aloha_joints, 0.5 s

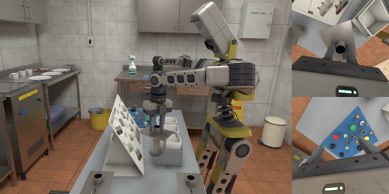R joints 121 92 -115 125 -88 95 -104, 311 -380 232, 0 0 -100, 67 74 0, 110. L joints 115 52 -118 102 -77 80 -29, 449 262 236, 0 1 -100, -96 -29 0, 33. Torso joints 465. Base. Camera 629 1033 607, -16 -94 -29, -99 16 2
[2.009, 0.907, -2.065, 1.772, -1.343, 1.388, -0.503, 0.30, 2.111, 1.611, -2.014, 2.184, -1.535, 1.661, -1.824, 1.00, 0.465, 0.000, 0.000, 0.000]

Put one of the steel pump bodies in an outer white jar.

[2.075, 0.623, -1.994, 1.946, -1.227, 1.329, 0.365, 0.21, 2.108, 1.613, -2.017, 2.186, -1.539, 1.656, -1.824, 1.00, 0.466, 0.000, 0.000, 0.000]
